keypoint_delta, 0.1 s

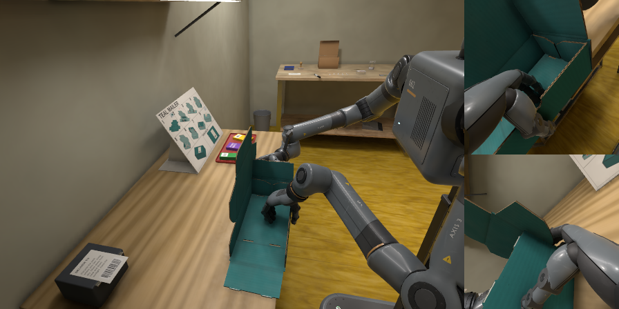R 96 528 791, -12 3 -99, -98 14 12, 96, tips 17 -17 119, 30 111 121, 6 111 123, -18 112 119. L 139 605 648, 11 99 -1, 82 -10 -56, 53, tips 18 -12 123, 27 -86 124, 6 -76 124, -15 -76 121. Base. Camera 1506, -2 49 87, 100 4 0

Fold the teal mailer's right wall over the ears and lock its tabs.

R507510477473494492477493516t500500500i500499500m500500500r500497501 L498518499506495495514502488t499499500i500503501m500497501r500500500 B500500500
